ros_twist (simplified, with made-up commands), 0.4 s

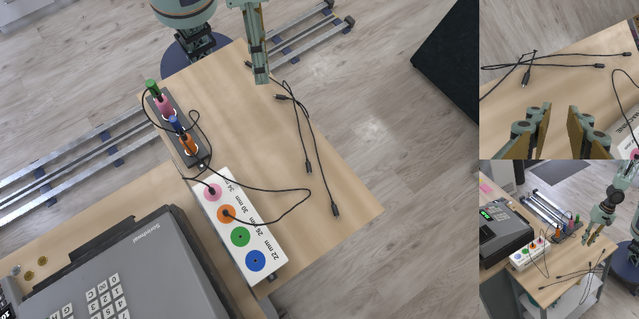R 700 -83 163, 41 -8 -91, 74 -55 39, 27. Camera 1031 -327 705, -30 14 -94, 54 84 -4

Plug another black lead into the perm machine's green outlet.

twist: {linear: {x: -0.002, y: 0.031, z: -0.003}, angular: {x: 0.10, y: 0.17, z: -0.05}}
gripper: {position: 0.027}
